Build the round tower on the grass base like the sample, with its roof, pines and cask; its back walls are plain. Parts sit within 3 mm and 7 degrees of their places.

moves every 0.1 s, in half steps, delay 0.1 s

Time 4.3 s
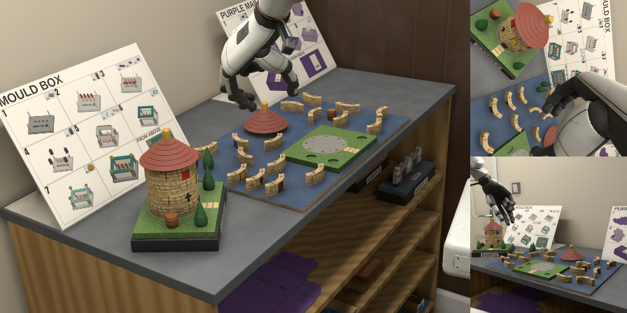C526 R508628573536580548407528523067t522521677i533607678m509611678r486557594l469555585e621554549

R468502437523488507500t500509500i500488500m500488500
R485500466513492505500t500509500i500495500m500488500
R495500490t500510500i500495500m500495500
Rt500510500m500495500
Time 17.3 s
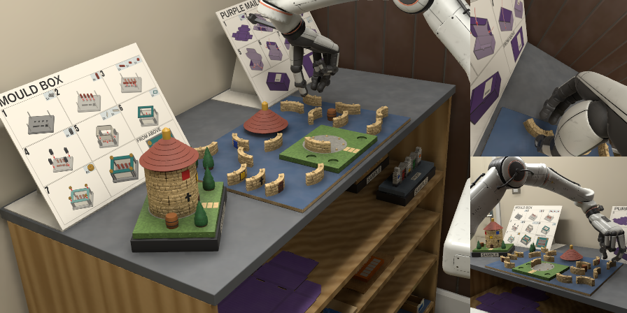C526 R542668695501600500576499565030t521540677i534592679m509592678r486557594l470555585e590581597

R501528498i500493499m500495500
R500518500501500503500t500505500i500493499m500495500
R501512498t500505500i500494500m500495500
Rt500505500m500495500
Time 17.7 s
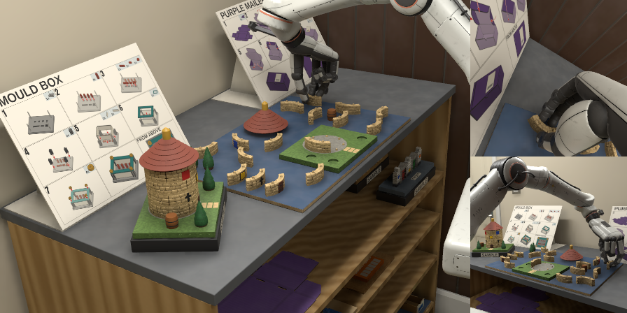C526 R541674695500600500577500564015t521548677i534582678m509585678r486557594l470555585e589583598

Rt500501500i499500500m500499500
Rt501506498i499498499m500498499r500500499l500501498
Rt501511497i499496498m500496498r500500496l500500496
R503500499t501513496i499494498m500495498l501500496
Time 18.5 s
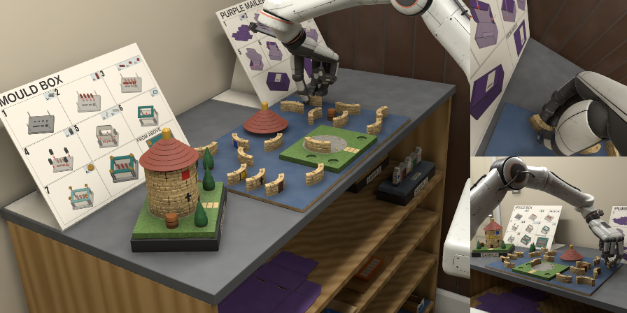C526 R541675695500600500577500564010t521550676i534581678m509583677r486557588l470556579e589582598

R498452476500512500500m500494498r499501496l500501497
R495446447500530500500
R491458417500546500500r499501496l500501497
R488472401500554500500
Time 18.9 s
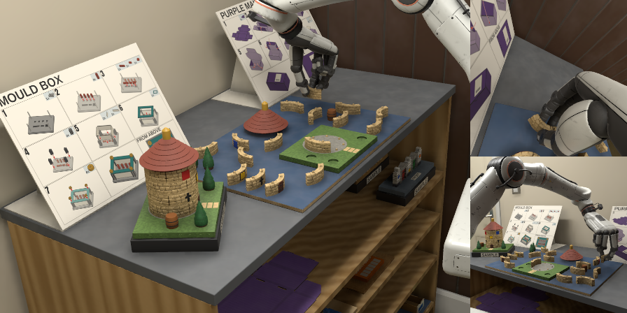C526 R541666687500600500586500551010t521550676i534581678m509583678r486558583l470558575e588581596

R489480400498556499500
R489488400496558499500r500502498l500501498
R489492400496558499500
R489494400496556499500
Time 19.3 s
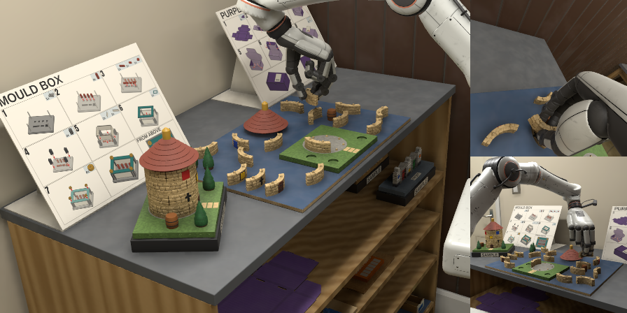C526 R538662666499600502599500511010t521550676i534580678m509583678r486559580l469559573e585581591

R489494398496556499500r500502499
R491496400496556499500
R491498400496558499500
R491500405497556501500
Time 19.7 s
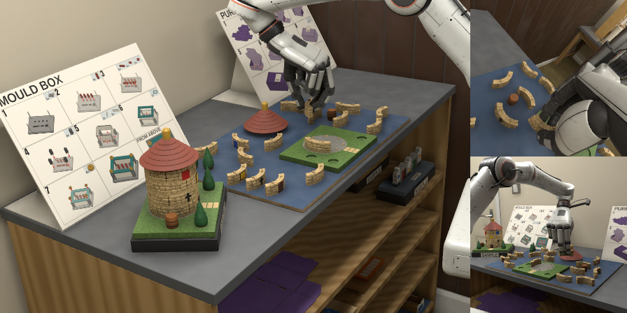C526 R535661644501600502595500469010t521550676i534580678m509583678r486561579l469559572e584580588

R491502411497550501500
R495508434496536500500
R498514459496522500500
R501510481497510501500
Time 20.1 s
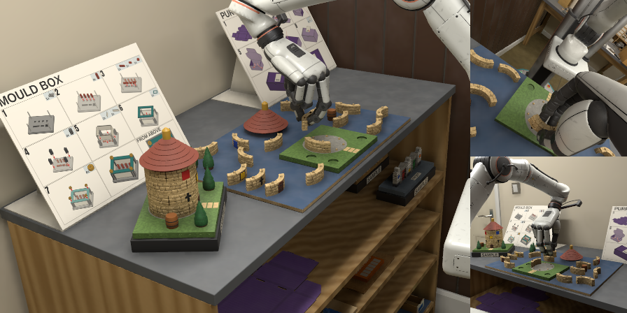C526 R533662628501600502580500441010t521550676i534580678m509583678r486561579l469559572e585576585

R501502492497504501500
hold
hold
hold
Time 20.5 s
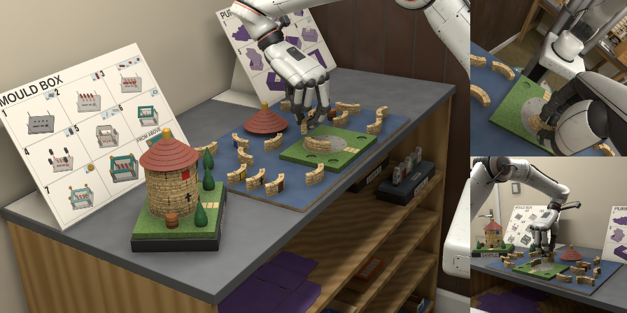C526 R533663626501600501579500438010t521550676i534580678m509583678r486561579l469559572e586576585

hold
hold
R504498501
hold
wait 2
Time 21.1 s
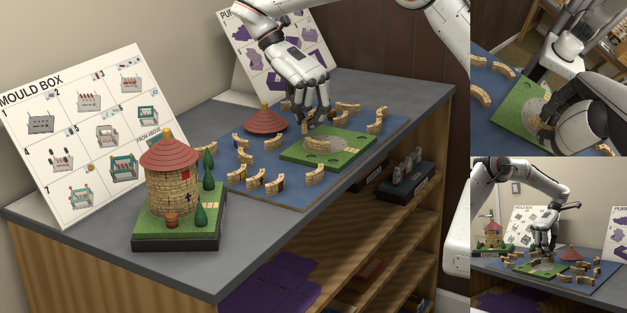C526 R533663627501600501579500438010t521550676i534580678m509583678r486561579l469559572e586576585

R503512499499502497500
R503526497497504497500
R505532498
R508526497500502500500
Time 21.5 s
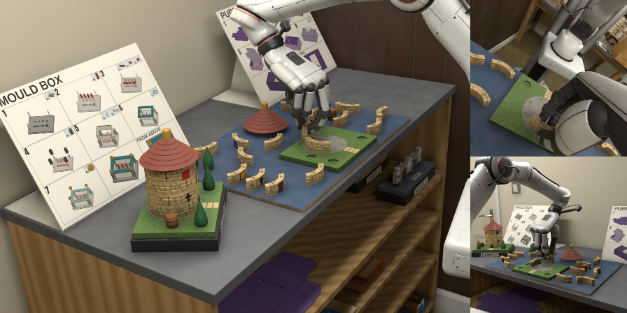C526 R533667626502600499578498437010t521550676i534580678m509583678r486561579l469559572e585578586

R506516496
R503510499
R503506499
R503504499
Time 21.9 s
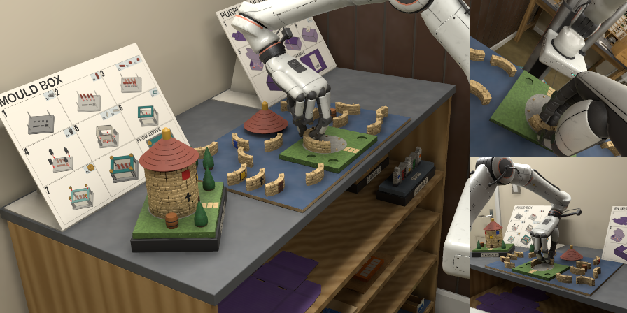C526 R534671626502600499577498436010t521550676i534580678m509583678r486561579l469559572e584578586

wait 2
R503502499t501506499i499497499m500497499
R503504499t500499500i500499500m500499500
Ri500501500m500501500
Rt500499500i500502500m500502500
R500498500t500499500i500503500m500503500
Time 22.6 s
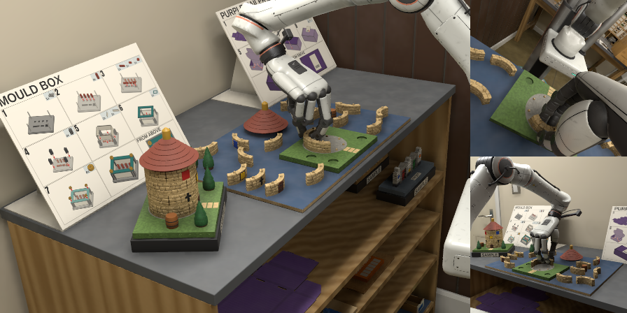C526 R534672626502600499577498436013t521548677i534581678m509584678r486561579l469559572e584578586

R502490501t500498500i500503500m500503500
R503472499t500492500i500510500m500508500r500498505l501498505
R499456491t500493500m500506500l500498504
R487456461500498500500r500497510l501497508
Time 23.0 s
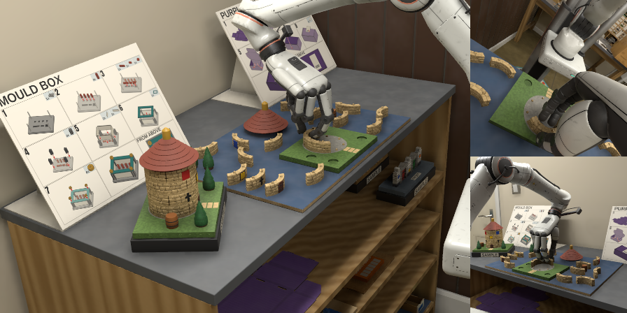C526 R534668626502600499577498436024t521544677i534588678m510590678r486560582l469558574e585577586

R474468428500496500500i500502500r500499506l501499505
R465484406500496500500r499500505
R464494397500496500500r500500503l500500502
R463500394500496500500r500500503l500500502
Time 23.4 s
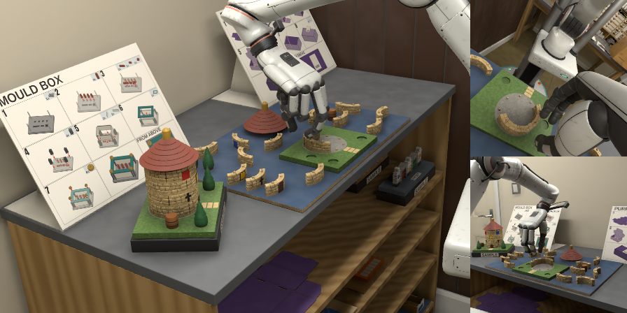C526 R528662610502600500579498438030t521541677i534592678m510592678r486558590l470556580e585574579

R463504394499496502500l500500502
R464506399499496502500r500499502l501500503
R463508400499496502500
R466510404497496503500r500499501
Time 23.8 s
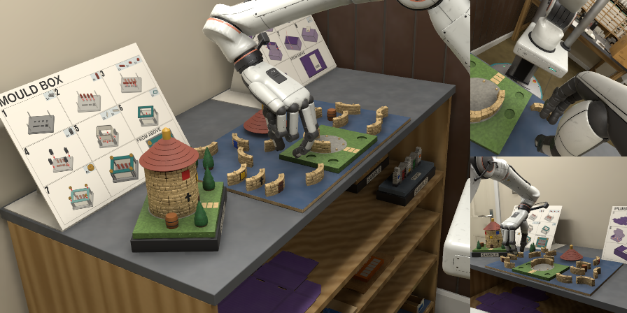C526 R519663587502600501581499441030t521541677i534592678m510592678r486558593l470556584e583572570

R470514414497496503500r500500501
R480516441
R488518463
R495512485
